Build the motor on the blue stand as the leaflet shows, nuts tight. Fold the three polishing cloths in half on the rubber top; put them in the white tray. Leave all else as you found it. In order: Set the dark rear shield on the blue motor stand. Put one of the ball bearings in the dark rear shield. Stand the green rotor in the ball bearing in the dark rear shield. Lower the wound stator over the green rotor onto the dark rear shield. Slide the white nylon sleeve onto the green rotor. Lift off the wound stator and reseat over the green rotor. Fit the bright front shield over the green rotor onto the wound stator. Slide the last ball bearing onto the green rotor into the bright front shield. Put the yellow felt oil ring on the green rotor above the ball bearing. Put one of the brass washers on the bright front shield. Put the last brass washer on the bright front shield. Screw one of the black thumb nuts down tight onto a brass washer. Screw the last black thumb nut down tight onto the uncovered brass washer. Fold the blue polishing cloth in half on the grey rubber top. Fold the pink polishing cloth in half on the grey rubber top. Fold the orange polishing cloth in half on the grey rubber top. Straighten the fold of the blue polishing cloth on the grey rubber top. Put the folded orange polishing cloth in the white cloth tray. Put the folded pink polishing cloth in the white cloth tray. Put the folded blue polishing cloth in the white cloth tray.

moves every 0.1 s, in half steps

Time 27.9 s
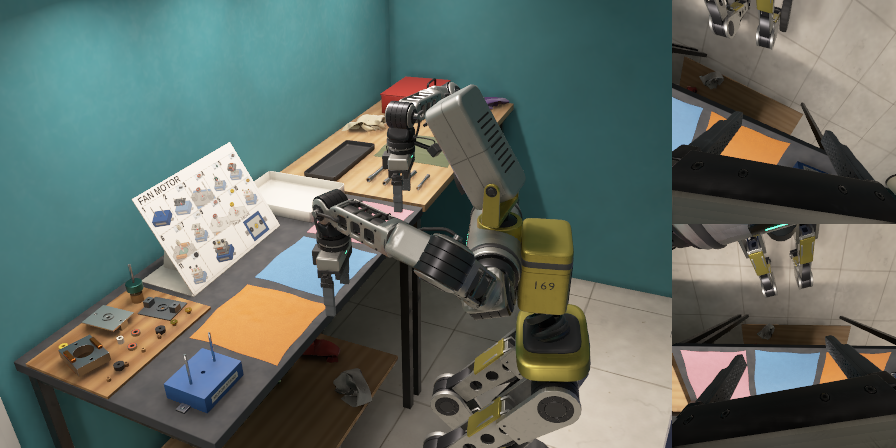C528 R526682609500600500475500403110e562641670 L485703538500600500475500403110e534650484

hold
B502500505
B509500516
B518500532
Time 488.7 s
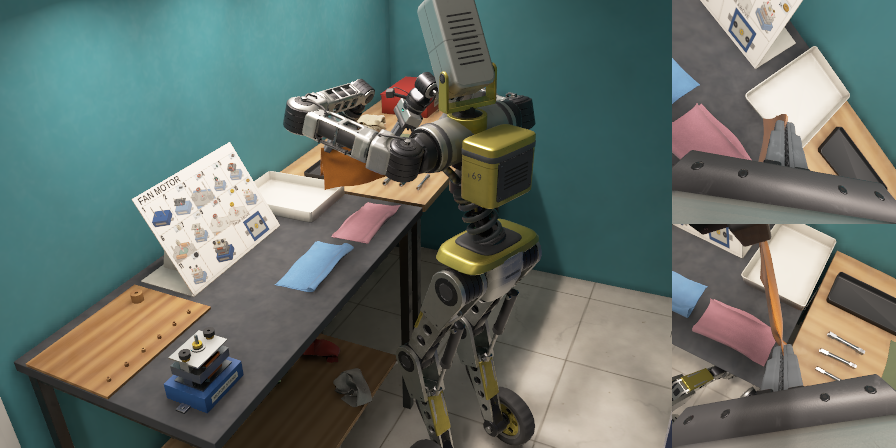C528 R525691729446584509484479596003e605675766 L476691721446584509484479597002e465640657

L502500500 B500500519
B500500511
R502500502500502500500 L502500502
hold
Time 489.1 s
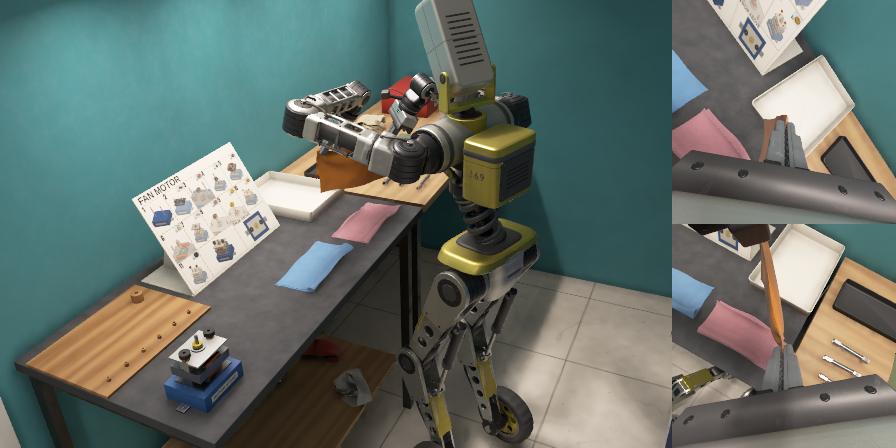C528 R522691727446584507481479596003e601675767 L474691717446584507480480596002e465640652

hold
hold
hold
hold
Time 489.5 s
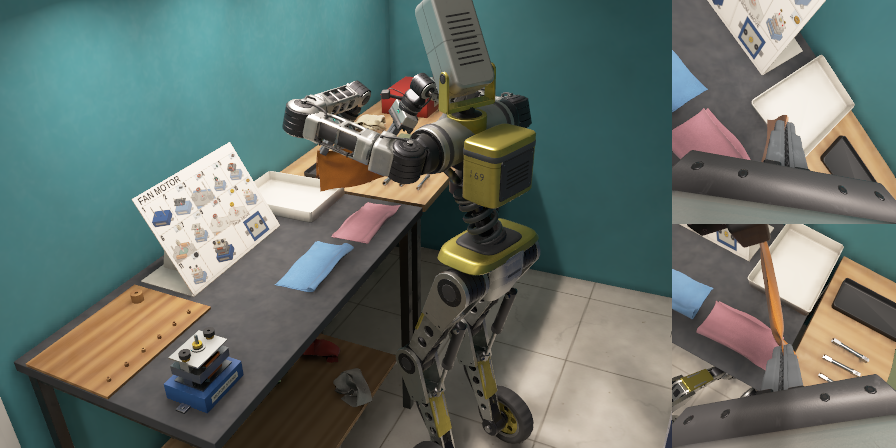C528 R523691727446584508481479596003e601675767 L474691717446584507480480596002e465640653

hold
hold
hold
hold
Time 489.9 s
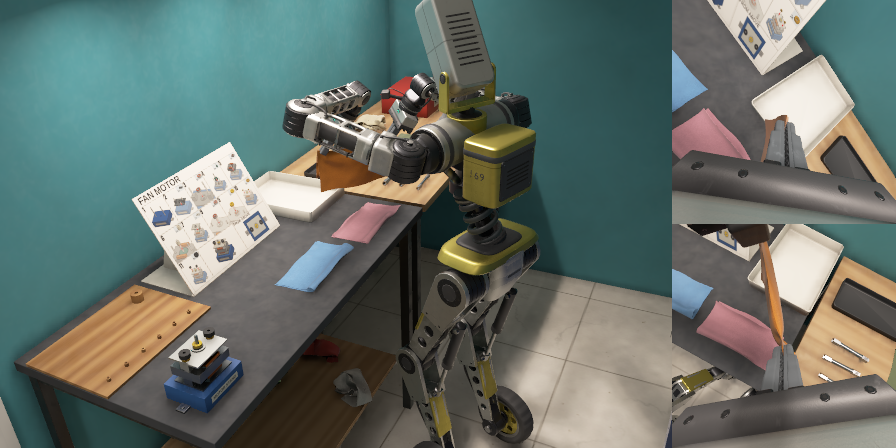C528 R523691727446584508481479596003e601675767 L474691717446584507480480596002e465640653

hold
hold
hold
hold
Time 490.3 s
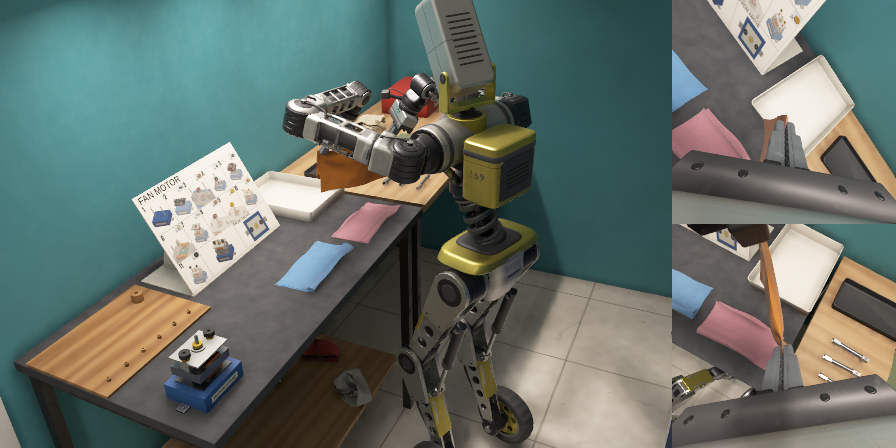C528 R523691727446584508481479596003e601675767 L474691717446584507480480596002e465640653

hold
hold
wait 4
R494500502500502500500 L494500505500502500500
R488500505 L487500515502506500500
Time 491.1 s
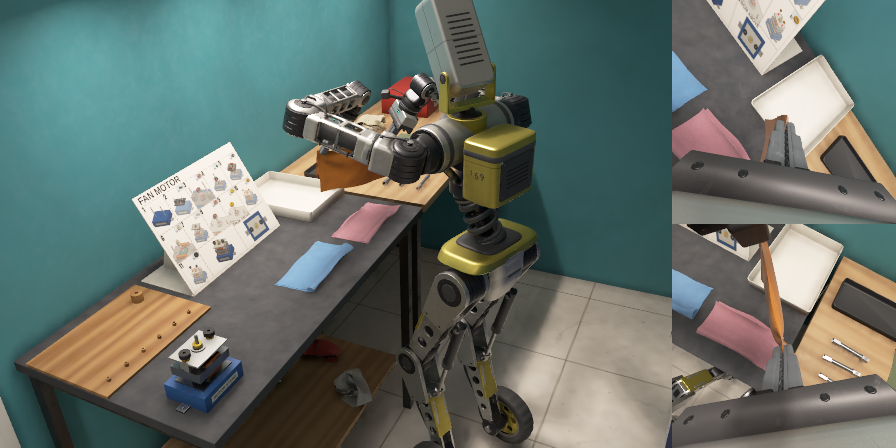C528 R522691727446584508482479596003e601675767 L474691718446584507481480596002e465640653

R481500509502506502500 L478502522502508502500
R475500512504510502500 L470502528502510502500
R467502513504514502500 L463502537504512502500
R461502515504516502500 L456502543504514502500
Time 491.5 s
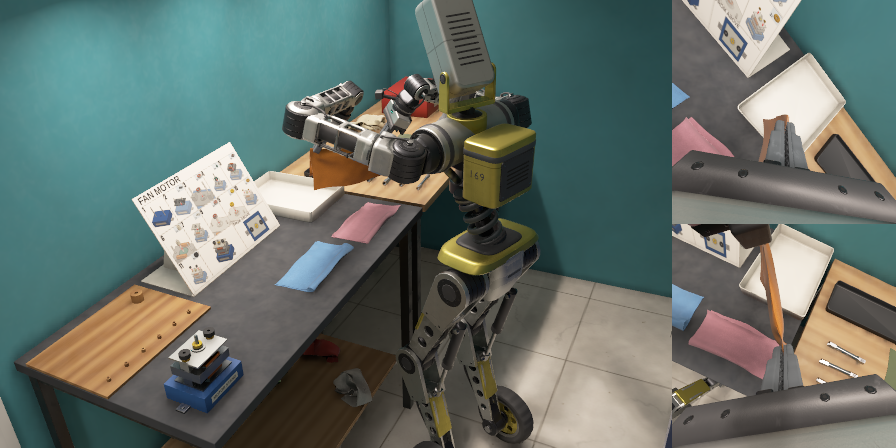C528 R517691729446583513489477597003e596674766 L467691724446583513489478597002e465641653

R456502519504518502500 L454502546506518502500
R454502520506518502500 L452502550506520502500
R454502520506518502500 L452502552506520502500
R454504520506518502500 L453504554508518503500e501508508
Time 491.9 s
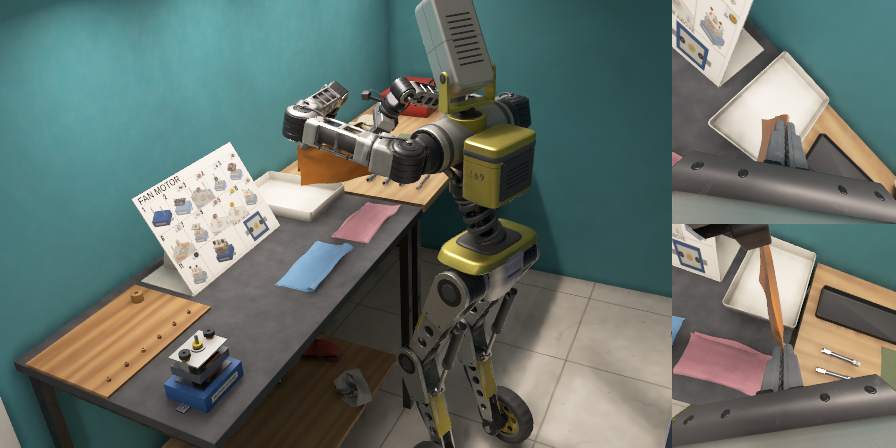C528 R507692733447582523502474596003e588673764 L457692735447582523502475597002e464644653

R452504520506518502500 L455504555508518503500
R452506520508518503500 L455504555508520503500
R452506522508520503500 L457506555508520501500
R452506522506520502500 L457506555508518501500
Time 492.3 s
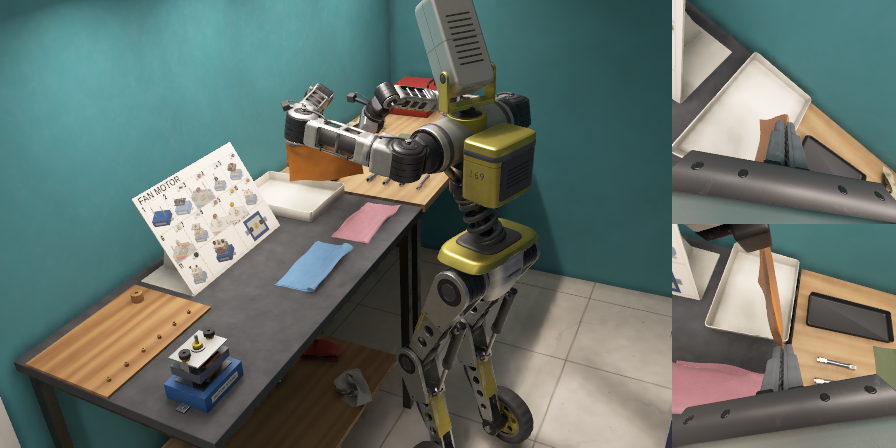C528 R496693738450579535516469594003e579672760 L447693746450580534516470594002e465647656

R452506522506518500500 L459506555508518501500
R454506522508518501500 L461508555508520501500
R456506521508516501500 L464506551508518501500
R458506519506514500500 L466506545508516501500
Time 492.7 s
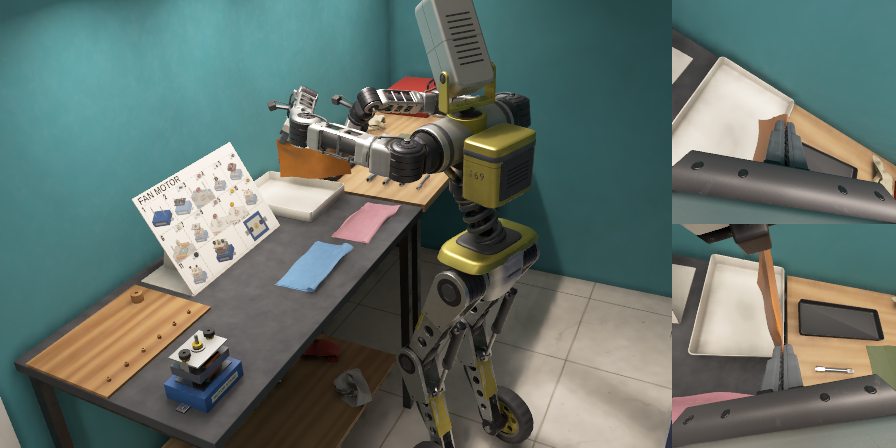C528 R486695743455577545528465589003e570670755 L439695758456578544528465589002e467652662

R462506517506514500500 L471506540508514501500
R467506515506512500500 L475504536506512500500
R473502514504510500500 L479504532506510500500
R477502512504508500500 L484502527506508500500
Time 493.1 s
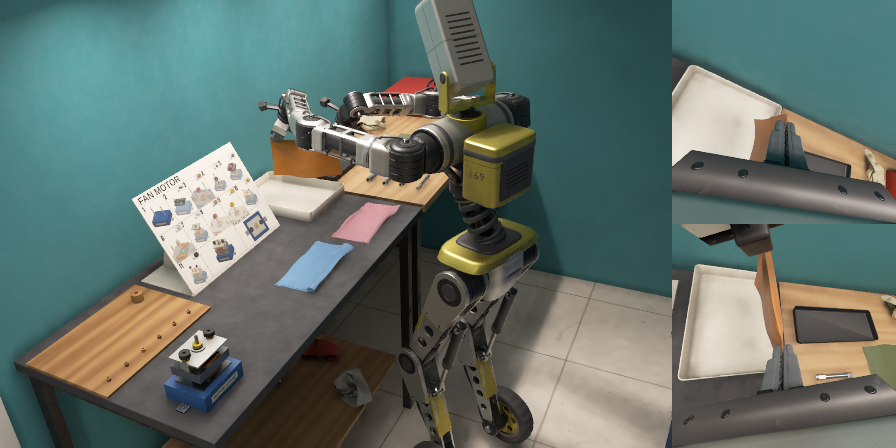C528 R479696747460576552536461585003e564669750 L433696766460576552536461585002e471656667

R481502509504508500500 L486504521504506498500
R486502505502506498500 L487502517502506500500
R490502503 L493500513
R494502503500502500500 L495500508502502500500
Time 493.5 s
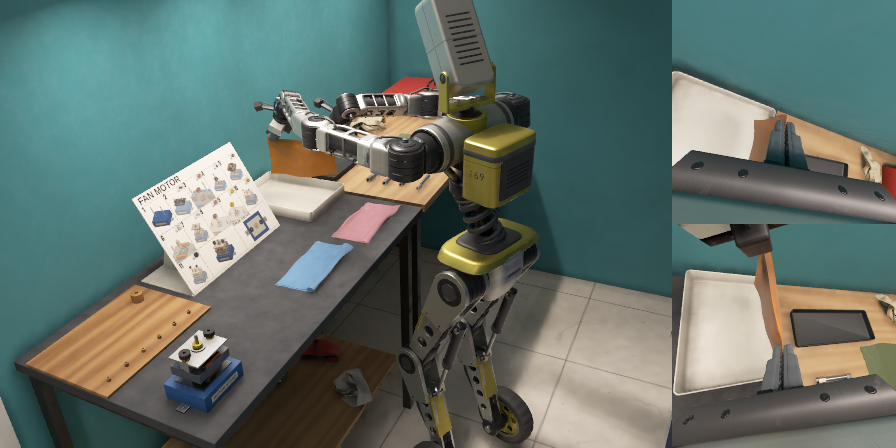C528 R475696748463575555539459582003e560668747 L430696770463575555540460582002e475657672

hold
R498500500
hold
hold
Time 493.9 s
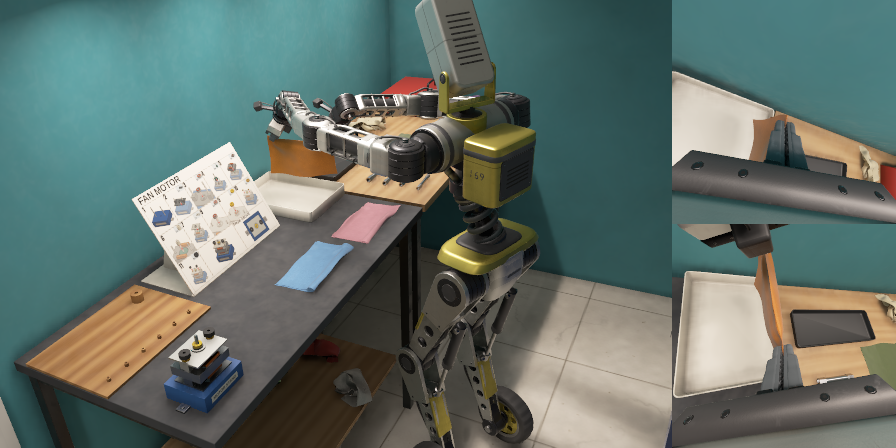C528 R475696748463575555540459582003e560668746 L430696770463575555540459582002e475658672

hold
hold
hold
hold
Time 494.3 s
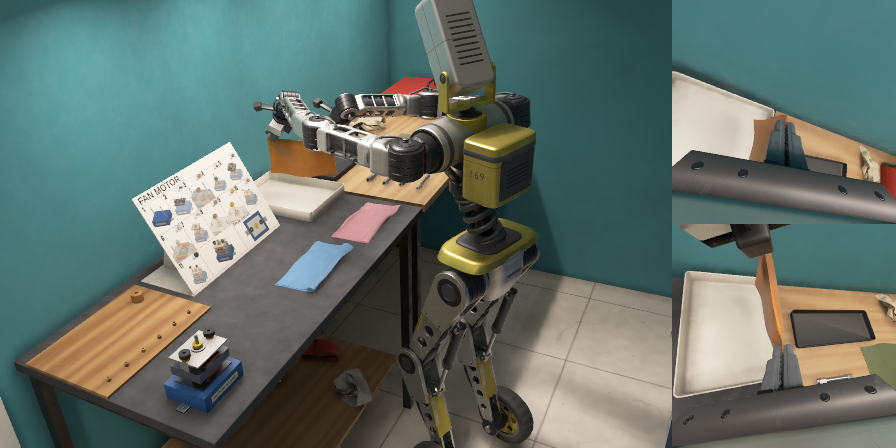C528 R475696748463575555540459582003e560668747 L430696770463575555540459582002e475658672

hold
hold
hold
R498502496500504500500 L500502502500504500500
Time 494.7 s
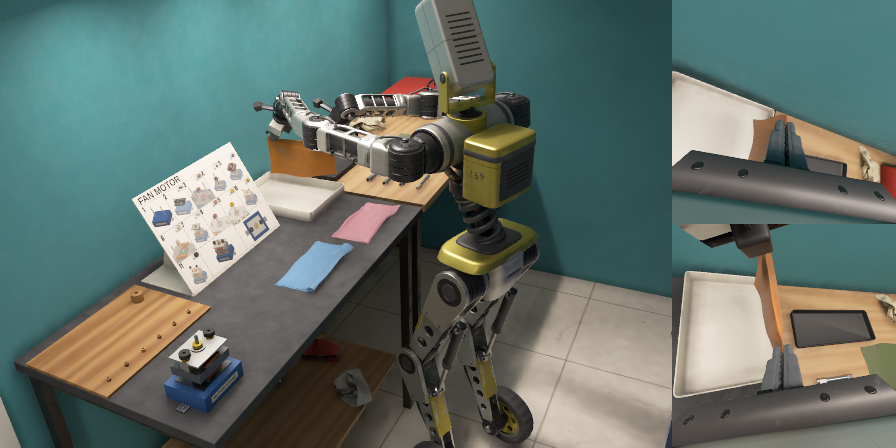C528 R475696748463575555540459582003e560668747 L430696770463575555540459582002e475658672

R497504490500508500500e489494489 L500504502500508500500
R493506485500512500500e481484482 L502506502500512500500
R489506483502514500500e478484476 L502506504500514500500
R488508479502516500500e474484470 L502508506500516500500
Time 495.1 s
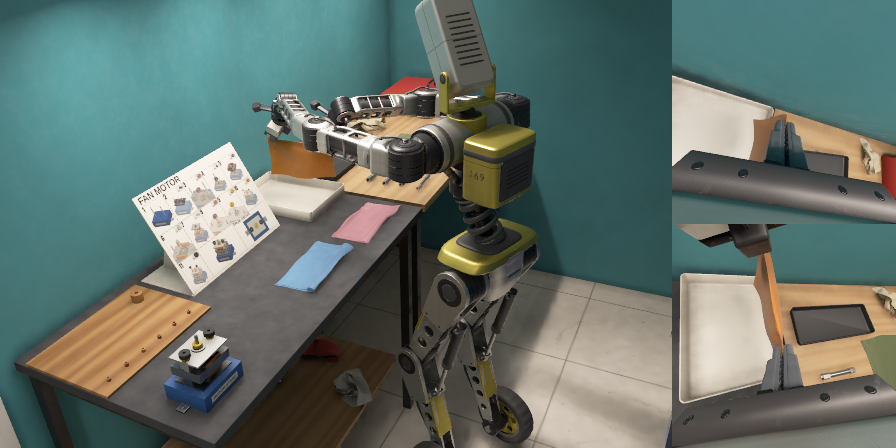C528 R473698746468575558547459579003e556666743 L430697771468575558546459579002e475659672

R488512477500518500500e473482466 L503512506500518500500
R489520483500516500500 L504522504500514500500
R493530487500510500500 L502532502500510502500
R497538492 L500540500
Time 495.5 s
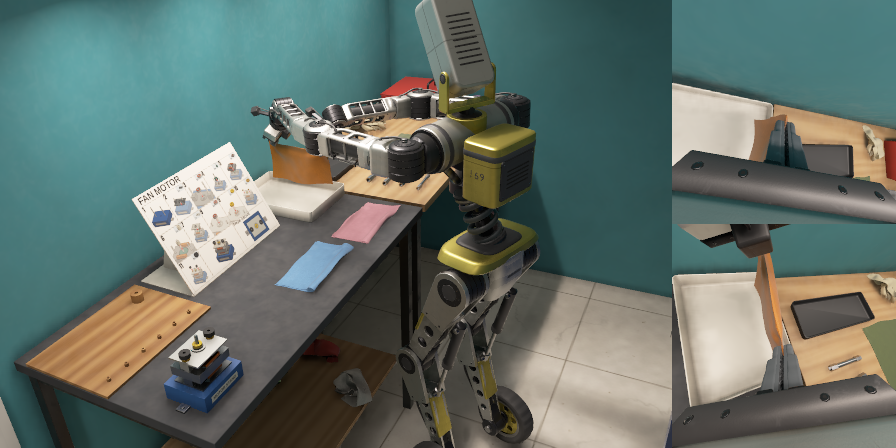C528 R471702742474575561555459573003e552665736 L431702772474575561554460574002e475662673

R497542494 L498540496
R493538487498500502500 L493538485498500502500
R490532479496498504500 L486532477496498504500
R488526475494496505500 L482528470496496504500e480504474
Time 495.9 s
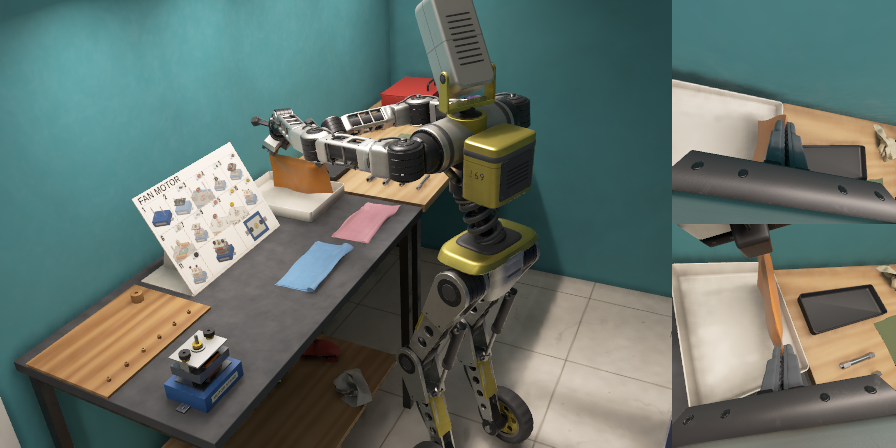C528 R469710739473575560555461574003e551669734 L430710769473576559555462574002e473666670

R486526475494496505500 L482526470496496504500e480500476
R488526475494496503500 L482526470494496503500
R488528477494496503500 L482528470494496503500
R490528479494496503500 L484528473494496503500
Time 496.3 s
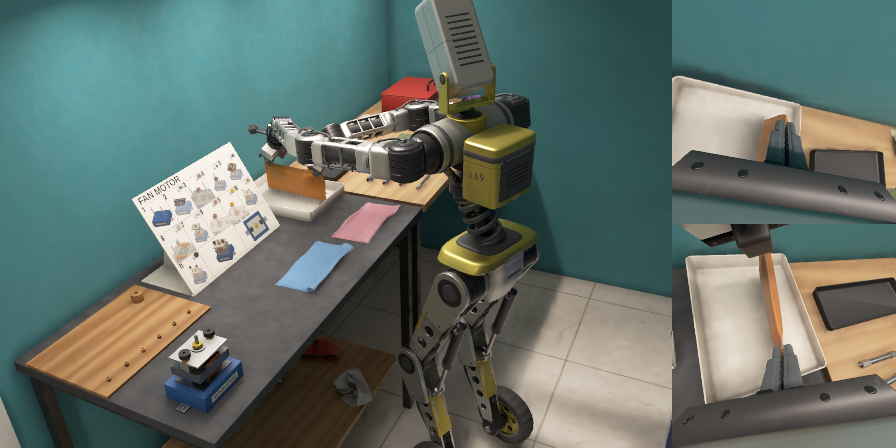C528 R467716734469577556554466577003e550672732 L426716762469577555554466577002e469667665

R491532481494494505500 L486532475494496503500
R491532483494494505500 L486532475494494505500
R491532485494494503500 L486532475494494505500
R491530483494494503500 L486532475494494503500
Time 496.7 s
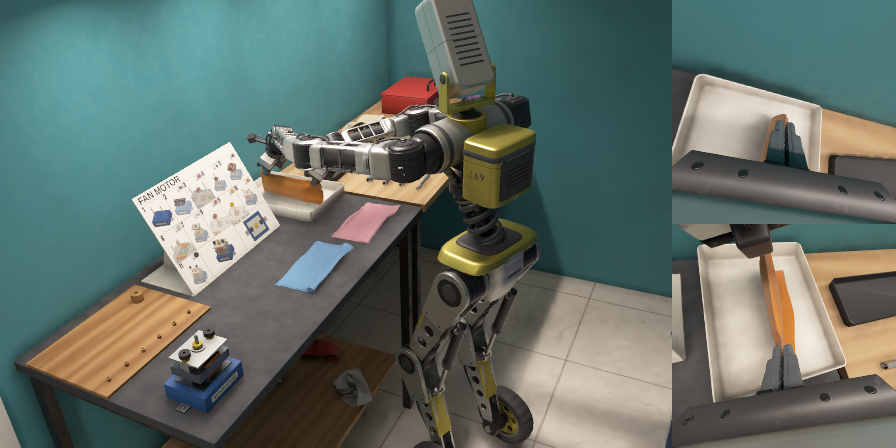C528 R464723730464578551551471581003e550676732 L423723757464579550552472581002e468669662

R491532483494494503500 L486532475494494503500
R491532483494494503500 L486532477494494505500
R491530483494494505500 L486532477494494503500
R491530483494494505500 L486532475494494503500
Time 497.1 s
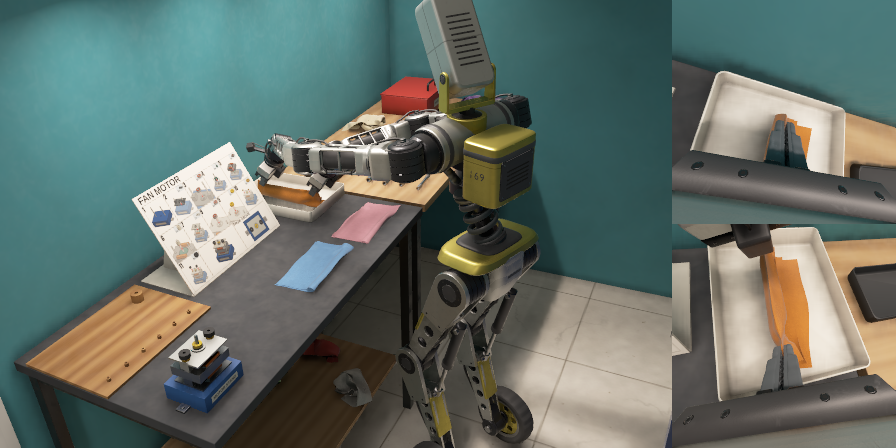C528 R463730727460579545549477584003e551680731 L420730751460580545548477584002e467671661

R491532483492494503500 L484530475494494503500
R491528481494496503500 L486528477494496503500
R491524483494498503500 L488524477494496503500
R493520485496498502500 L490520481
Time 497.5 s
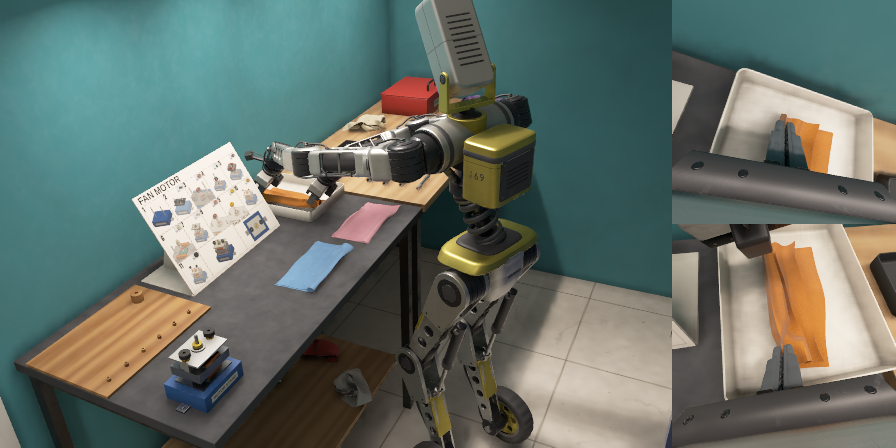C528 R461735723456580541547482587003e551683729 L417736747457581540546481587002e466673659

R495514490496498502500 L491514485496498502500
R495508492 L493510489
R497506494 L497508494
hold
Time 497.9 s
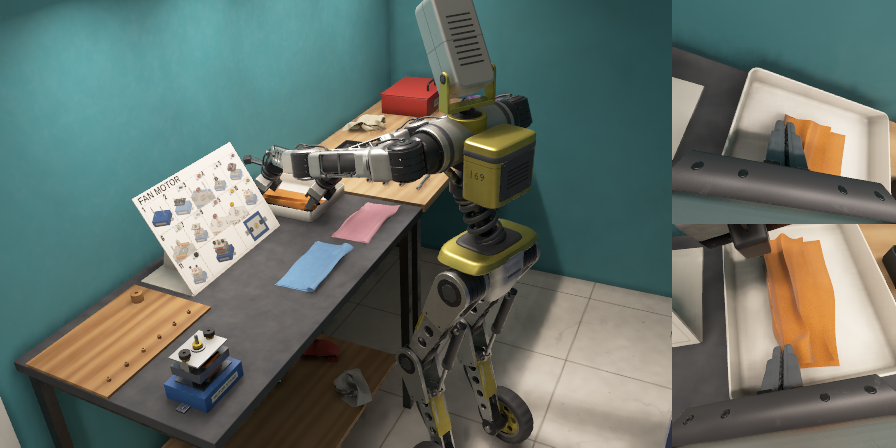C528 R459738721455581538546484587003e550684727 L415738743455581538545484588002e466674658

hold
hold
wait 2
R504496504 L502494504
R505488506502500498500 L503486508502500500500
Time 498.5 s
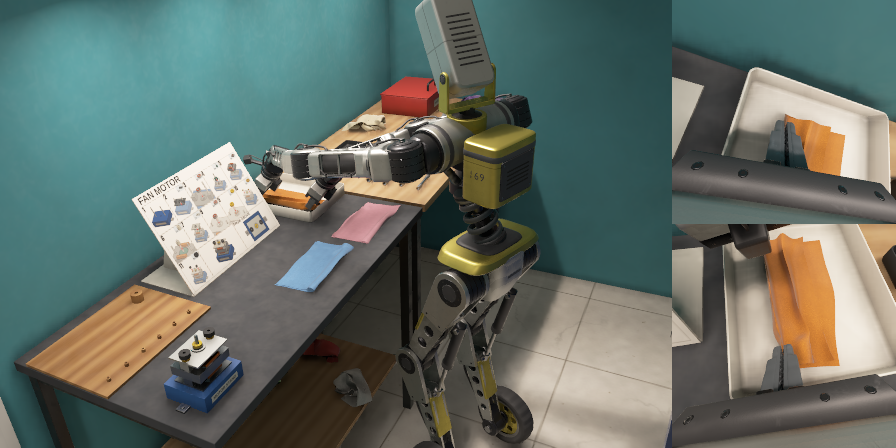C528 R460738721455581538546484587003e550684727 L415738744455581538545484588002e466674658

R507478513 L507476513504500498500
R507468515504500498500 L507468515504500498500
R510462521506500497500 L510464521506500498500
R514462523506500495500 L514462525506500497500e503478506
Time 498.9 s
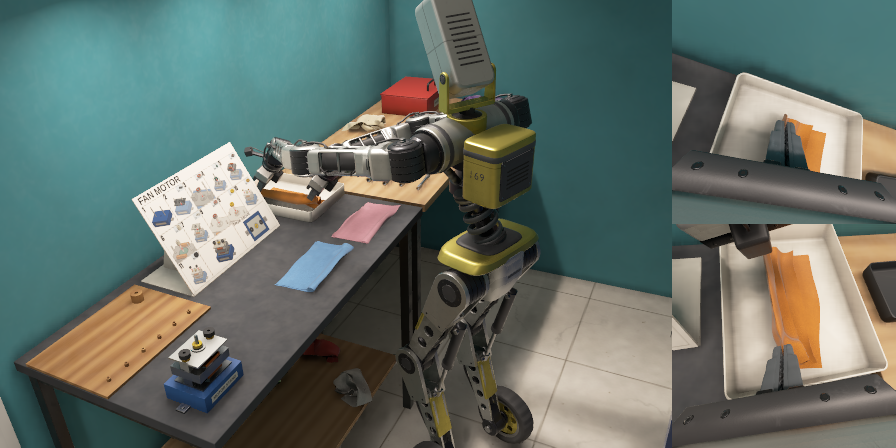C528 R462731725457580542545479587003e551681731 L418731748457580542545479587002e466672659

R514462525506500497500 L514462527506500497500
R516462527508500497500 L516460527508500497500
R516462525508502495500 L516464527508500497500
R514462525506502495500 L514462527506502497500
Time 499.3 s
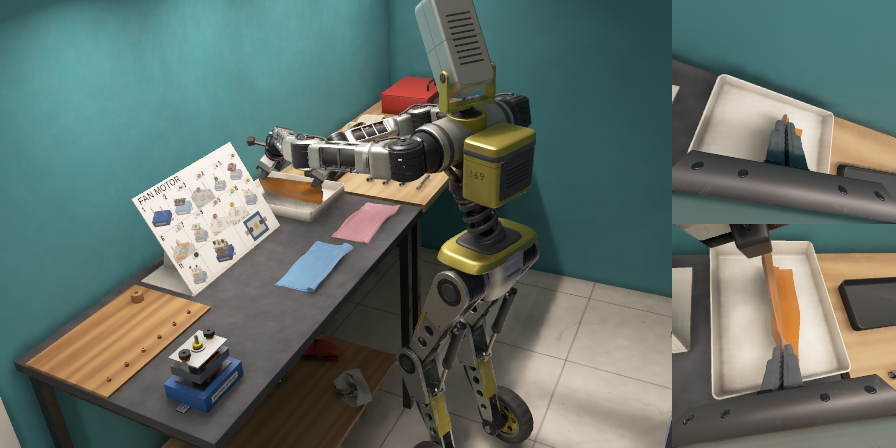C528 R465722731460579546545473585003e553676735 L421722754459579546545473585002e467668661

R514462525506500497500 L514462527506502497500
R516462527508500497500 L516462529508500497500
R516462527508502497500 L516462529508500497500
R514464527506502497500 L516462529508502495500
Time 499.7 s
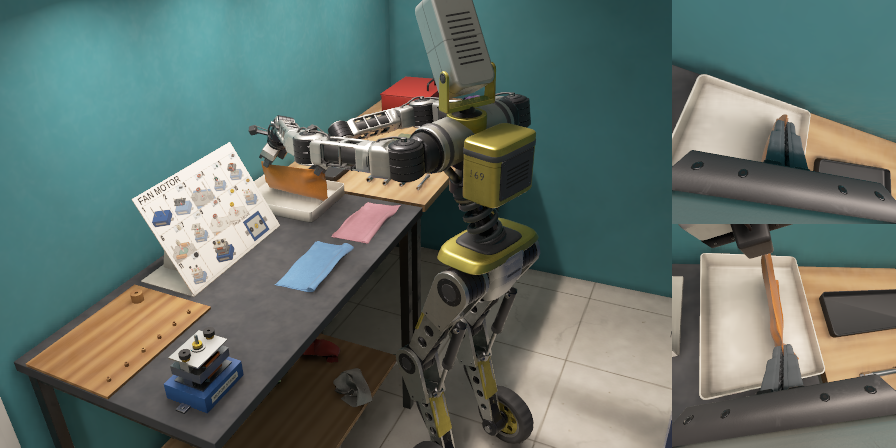C528 R468714736462577551545467583003e554672739 L424714760462577551544467583002e468665664

R517466532506502495500 L517466532508502495500
R519470534506500495500 L517472534506500497500
R517474534506500497500 L517476534506500498500
R516480527506500497500 L516478529506500498500
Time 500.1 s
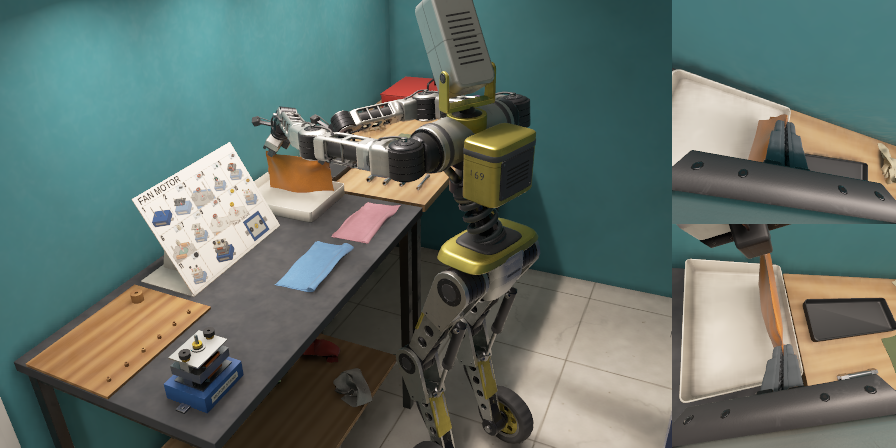C528 R472708744464576554544462582003e557668743 L429708767464576555544462581002e472663668

R514482523 L512482523
R511486517504500498500 L510486519504500498500
R507492513 L507492513
R503496508 L503496508
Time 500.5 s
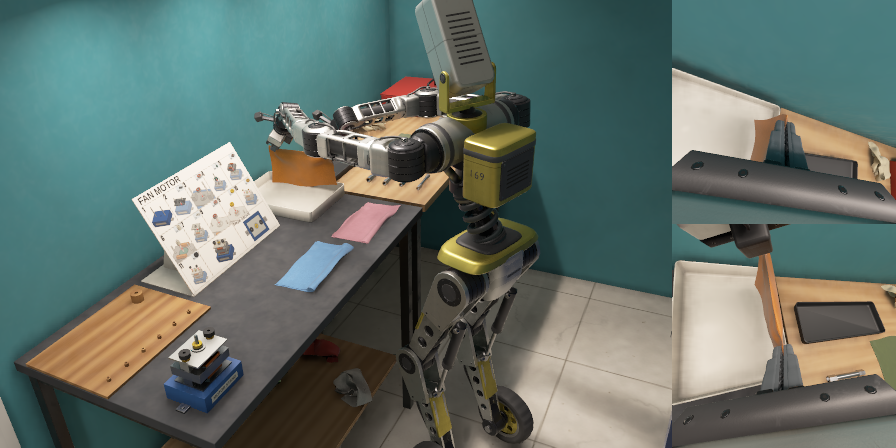C528 R474705747465575556543460581003e559666746 L430705770465575556544460581002e474663672

R502496504 L500498504
hold
hold
hold
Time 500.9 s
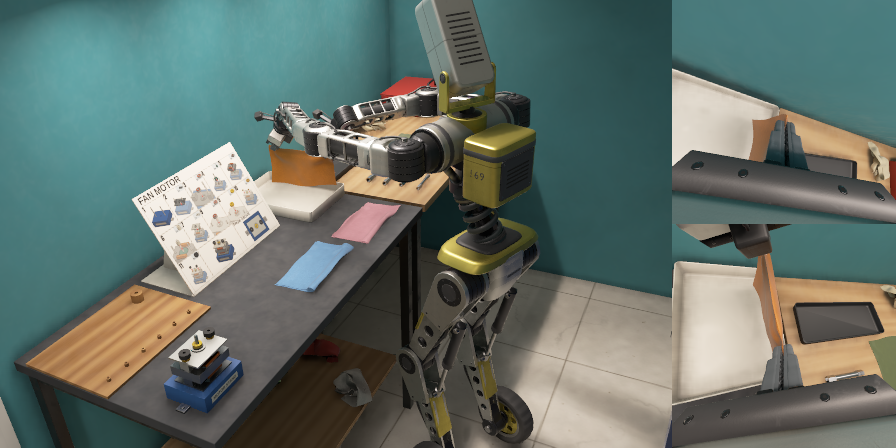C528 R474705747465575556543460581003e559666746 L430705771465575556544460581002e475662672

hold
L500500500
hold
hold
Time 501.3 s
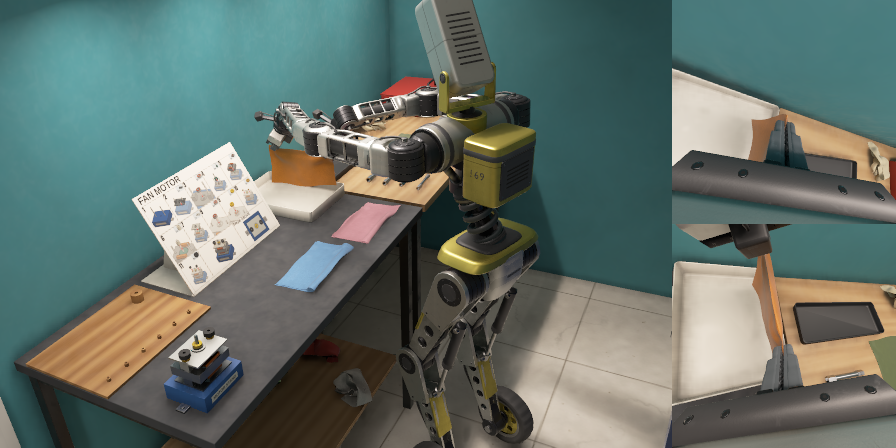C528 R474705747465575556543460581003e559666746 L431705771465575556544460581002e475662672

hold
hold
hold
hold
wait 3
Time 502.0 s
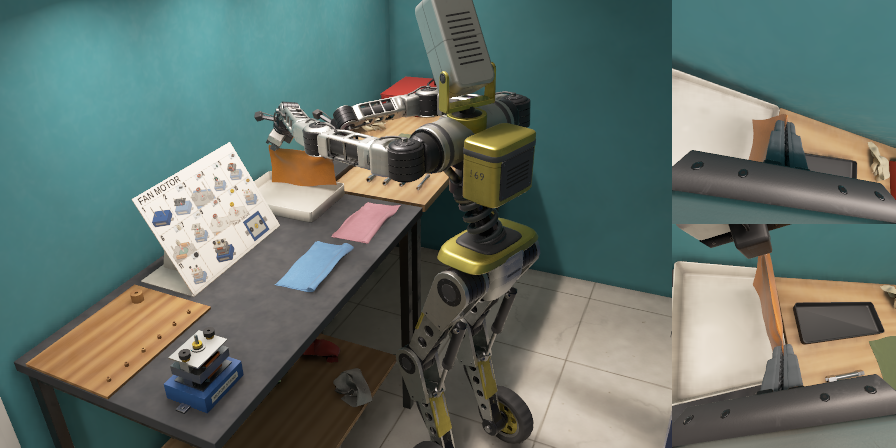C528 R474705747465575556543460581003e559666746 L430705771465575556544460581002e475662672

R500502500502502498500 L502500504502502498500
R502502502504506498500 L505502510504504498500
R502504502504508498500 L509504517504508498500
R502506504504510498500 L510506519504510498500
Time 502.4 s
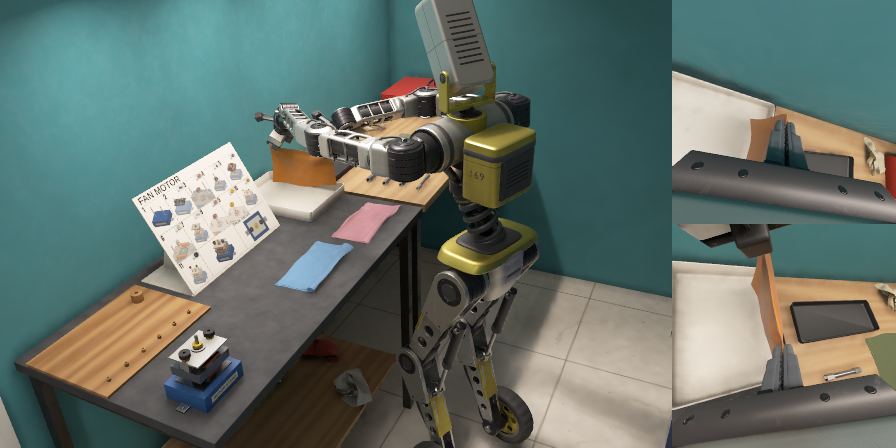C528 R474706748468574559546457578003e558666745 L432706773469574559547457578002e476663673

R502510502502508498500 L507510513502506498500
R500512498 L500514502500502500500
R497514492498500502500 L497516494498502502500
R491518485496500504500 L491518485496500502500
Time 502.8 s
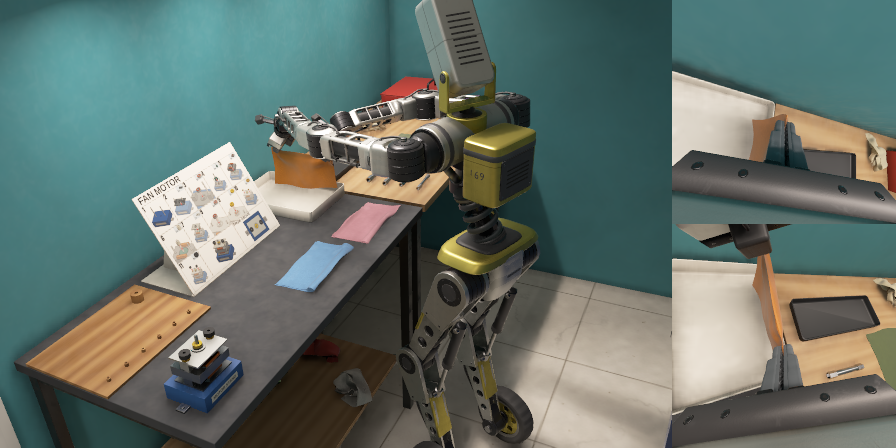C528 R474709747470574560548458577003e557667743 L432709773470575559548458577002e477665675

R490522479496498504500 L488520479496498504500
R488524477494498503500 L486524477496498504500
R488524477494498503500 L484526475494498503500
R488526477494498503500 L484526473494498503500
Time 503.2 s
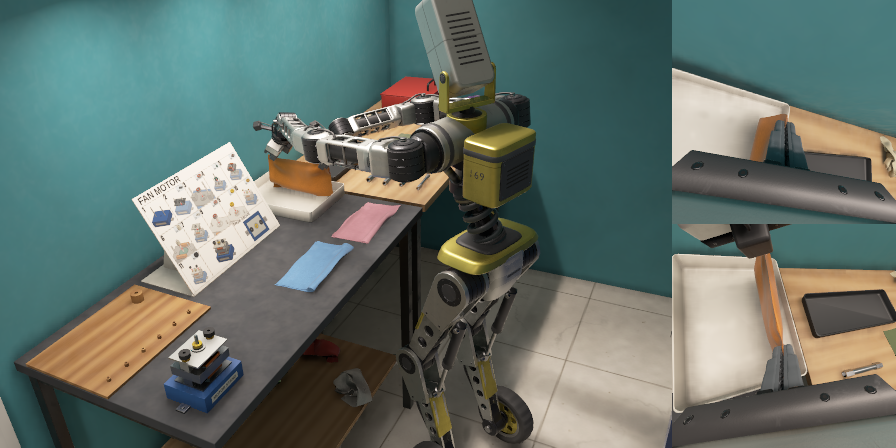C528 R471714742467576556548463579003e556670741 L429714768467576556548463579002e474667671

R488526475494498503500 L486526473494498503500e484500481
R486524475494498503500 L486526473494498503500
R488524477494498503500 L486524475494498503500
R488524477494498503500 L484524475494498503500
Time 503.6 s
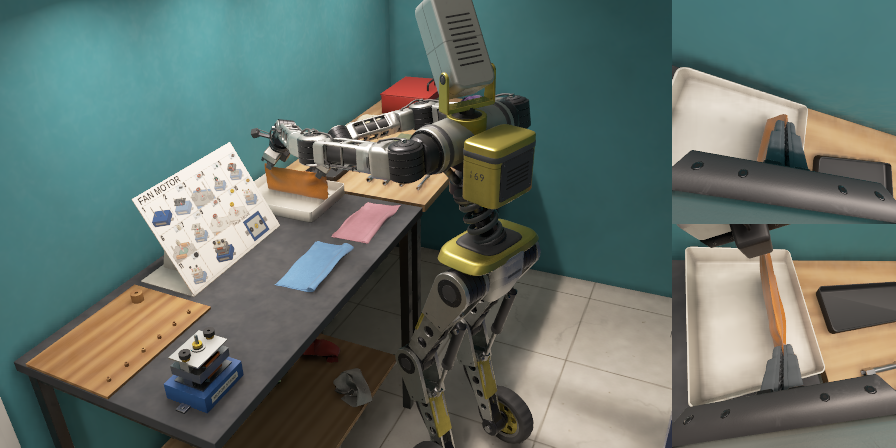C528 R468719737464578552548468582003e554674738 L426719762464578552548468582002e471667667

R488526477494498503500 L484526475494498503500
R488526477496498504500 L484526473494498503500
R486526475496498504500 L484526473494498503500
R486524475494498503500 L486526475496498504500
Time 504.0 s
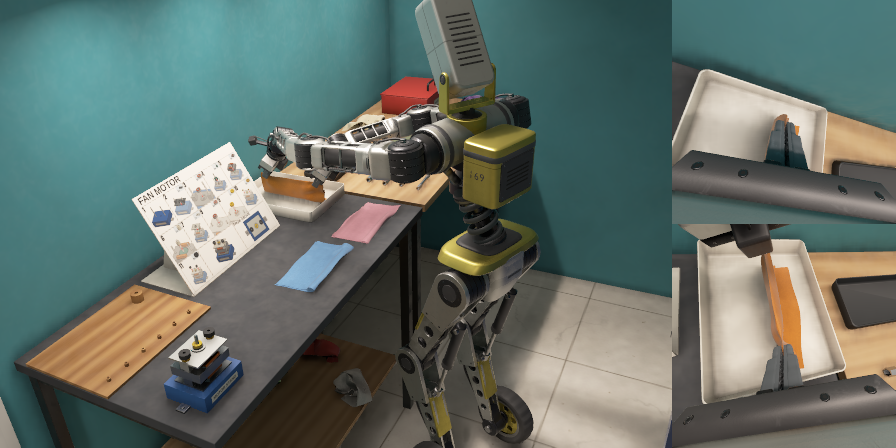C528 R466724732462578549548471583003e553677735 L423724757462579548547472584002e469669664

R488526475494498503500 L486526475496498504500
R488526477494498503500 L486524475494498503500
R488524477494498503500 L484526473494498503500
R488524477494498503500 L484526473494498503500
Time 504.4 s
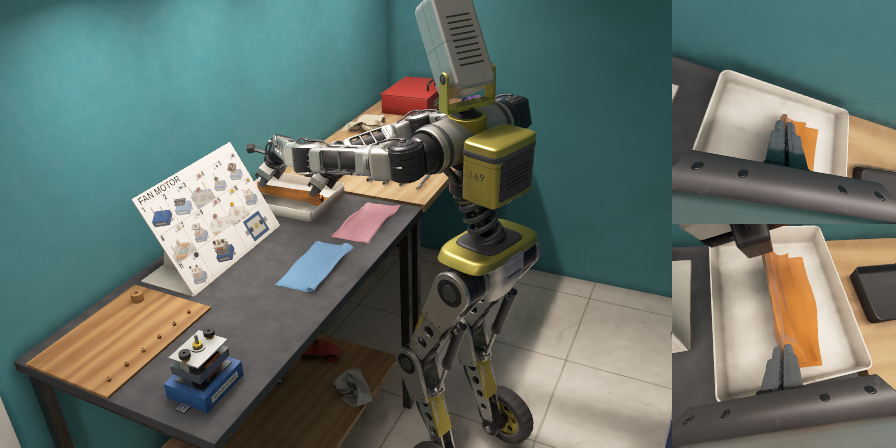C528 R463731726459580544547477585003e551680732 L419731750459580544547477585002e467671661

R488526477494498503500 L486526475494498503500
R488526477494498503500 L486524475494498503500
R488522477494498503500 L486524475494500503500
R488520477494498503500 L486522475494500503500
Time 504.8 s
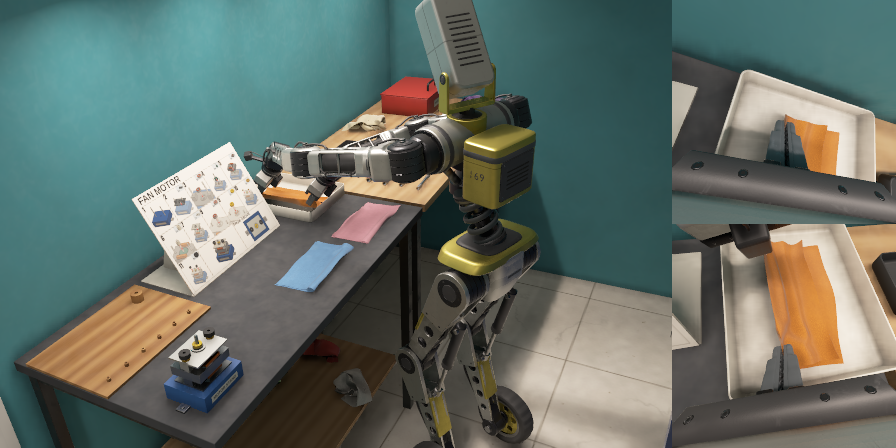C528 R460736722456581540546482587003e550683728 L416736745456581540547482587002e466673658

R490516481494500503500 L488516479494498503500
R491512485 L489512485
R495508490498498502500 L493508489498498502500
R497506492498498502500 L497506492
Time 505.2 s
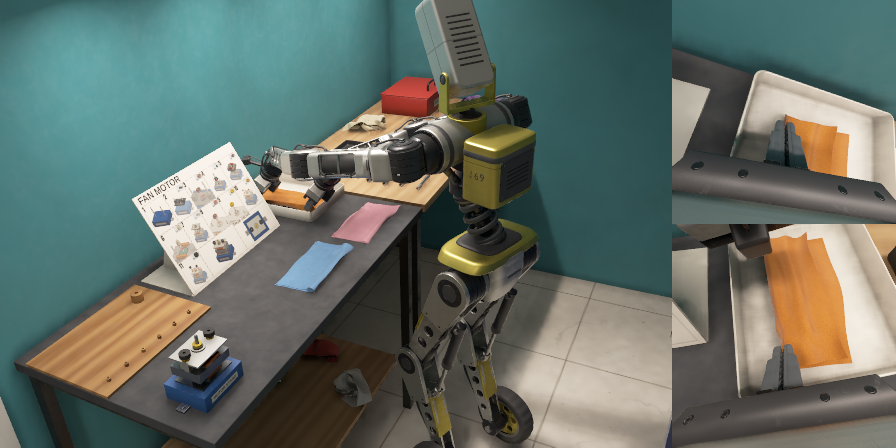C528 R458738719455581538546485587003e549684725 L414738742455581537546485588002e465674657

L498502496498500500500
R500502496498500500500
L500500502
hold
hold
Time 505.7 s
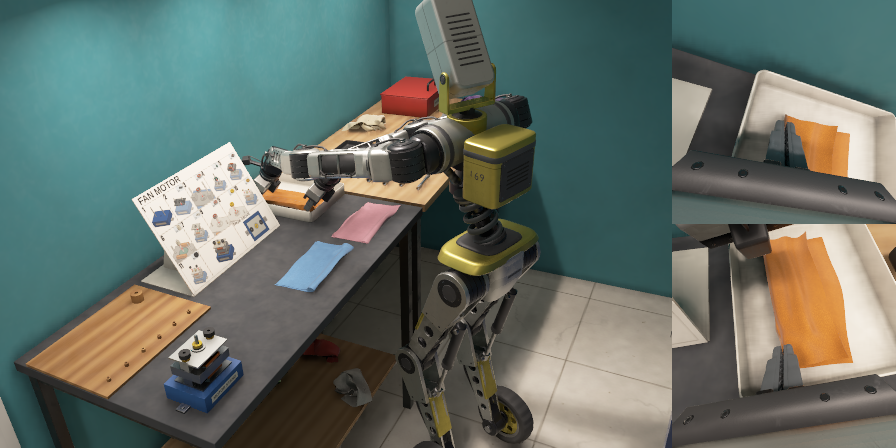C528 R458738719455581538546485587003e549684725 L414739742455581537546486588002e465674657

R498502498498500500510 L498500500500500502510
R498502496498500500516 L498500498500500502516
R497500494 L496498496500500500500
R497496494 L497496494
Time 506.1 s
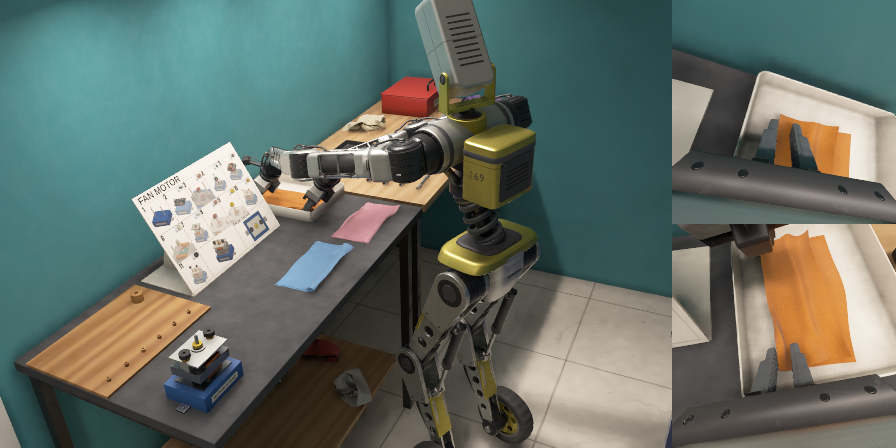C528 R458739718455581537546486588019e549684725 L414739741454581537546486588018e465674657

R495488492 L497490492
R495482494 L495484490
R496478496496500502500 L497478494498500502500
R498476502494500503500 L500476502494500503500
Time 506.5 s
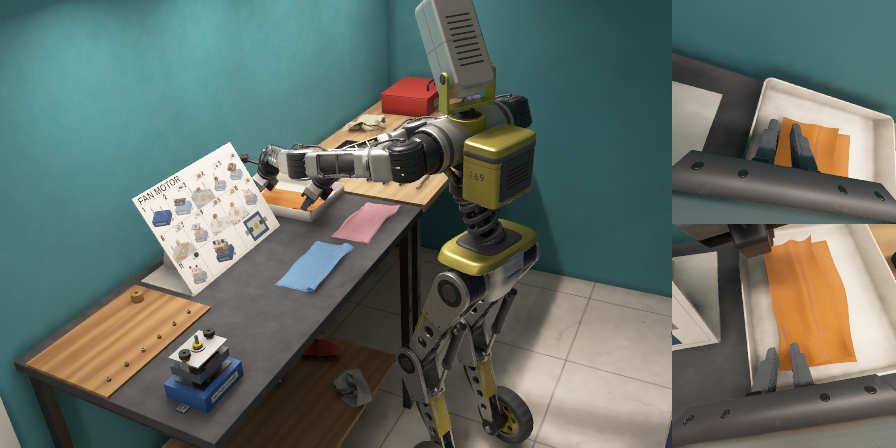C528 R457736716454581537546487588019e548683724 L413736739454581536546487588018e464672654

R503478516494500503500 L507480513492500503500
R508484525492500505500 L512484521492500503500
R514494531492500505500 L518492530492500505500
R517502538492500503500 L521502536492500505500
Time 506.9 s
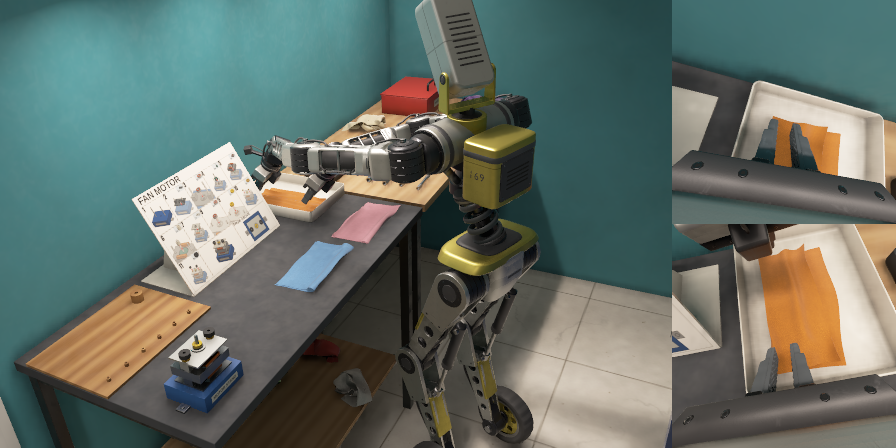C528 R458732721451582531547494588019e552682731 L415732744452582531546494588018e467670661

R515510535492500503500 L519510534492500505500
R514514529492500503500 L514514527492500503500
R509510515 L509508517
L503502506
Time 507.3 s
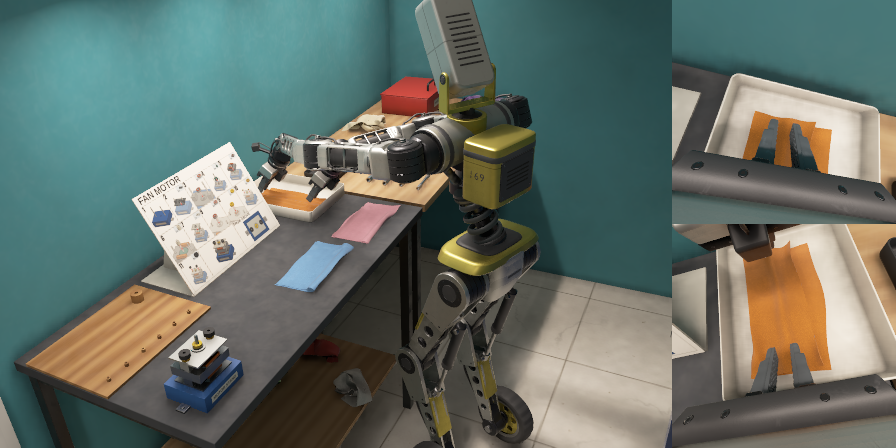C528 R461734727450582527547500588019e557684737 L419734750450582527547500588018e474673670

hold
hold
R500508502 L502510502
R500518502 L504518502
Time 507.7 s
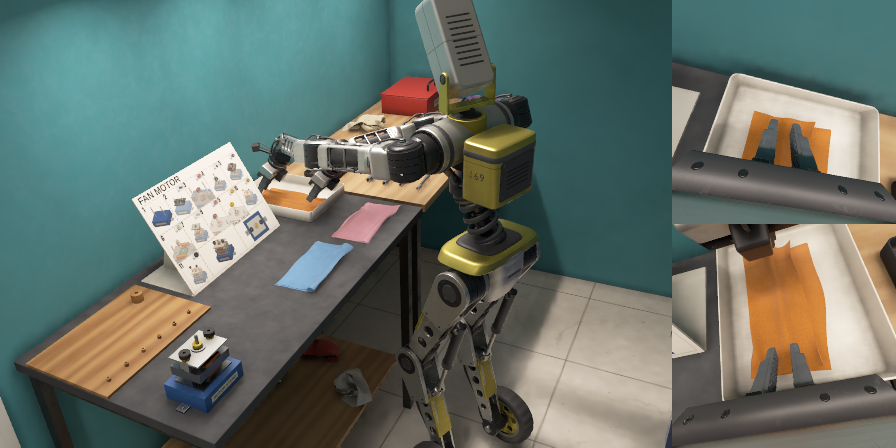C528 R461734727450582527547500588019e557685737 L419734750450582527547500589018e475673670

R500522502 L504522502
R500520502 L502520502
R500518502 L502516502
R500514500 L502514502
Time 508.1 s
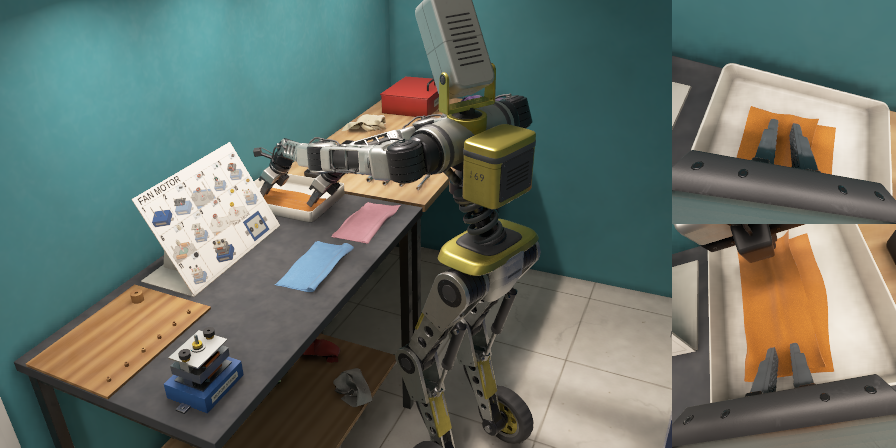C528 R461739727450582527547500588019e557687736 L419739750450582527547500589018e477676672

R500510500 L500510502
R500508500 L500508500
hold
hold
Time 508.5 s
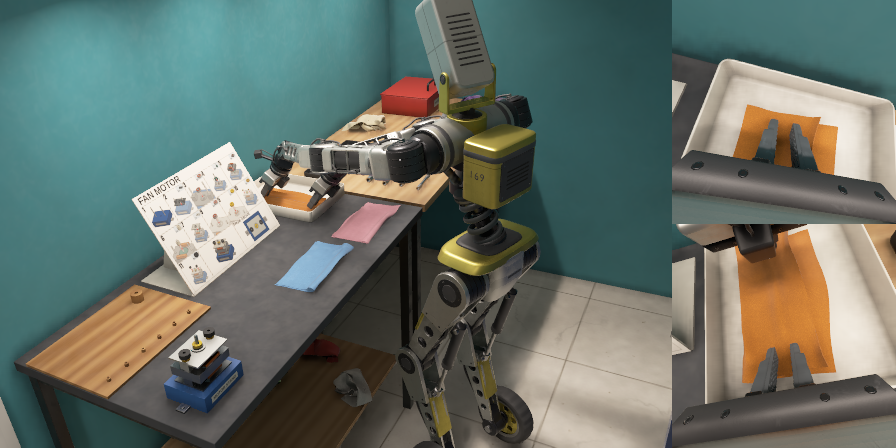C528 R461740727450582527547500588019e557687736 L419740750450582527547500588018e478677673

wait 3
L500502500
R500504500 L500504500
R502504502 L502504502
L504504504
R504504504 L505504508
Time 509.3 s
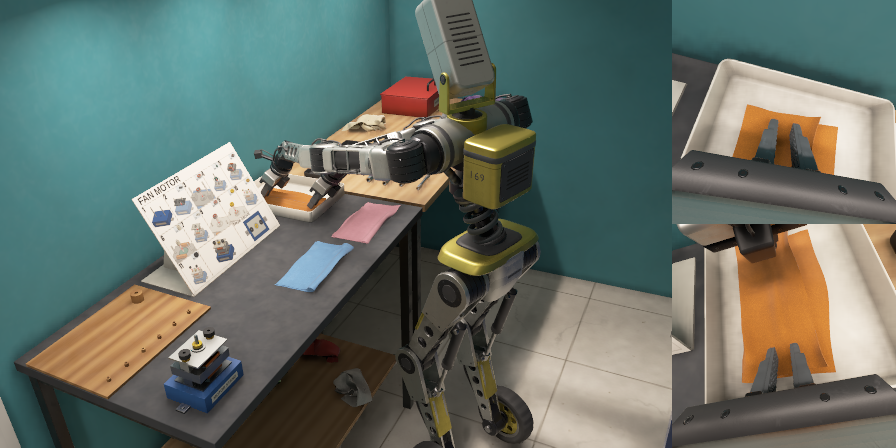C528 R461740727449582527547500588019e557687736 L419740750449582527546500589018e478677673

R503504506 L509504511
R505504506500500500500 L511504513
R505504508 L511504515
R505504508 L513504515500500500500
